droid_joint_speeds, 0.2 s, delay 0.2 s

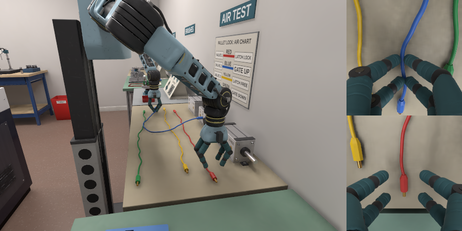R joints 51 74 -90 96 73 -54 27, 381 -404 58, 0 0 -100, 100 1 0, 41, tips 19 -29 131, 19 28 131, -19 28 131, -19 -28 131. L joints 59 73 -120 122 42 -50 66, 247 292 30, 0 0 -100, -100 6 0, 3, tips 19 6 132, 19 -12 132, -19 -7 133, -19 8 133. Torso joints 920. Base. Camera 155 -936 418, 16 93 -33, 98 -17 0

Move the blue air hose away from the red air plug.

[0.00, 0.00, 0.00, 0.00, 0.00, 0.00, 0.00, 0.63, 0.000, 0.000, 0.000, 0.000, 0.000, 0.000, 0.000, 0.000, 0.000, 0.000, 0.000, 0.000, -0.02, -0.02, 0.01, -0.02, -0.02, 0.01, 0.03, 1.00, 0.000, 0.000, 0.000, 0.000, 0.000, 0.000, 0.000, 0.000, 0.000, 0.000, 0.000, 0.000, 0.000, 0.000, 0.000, 0.00]
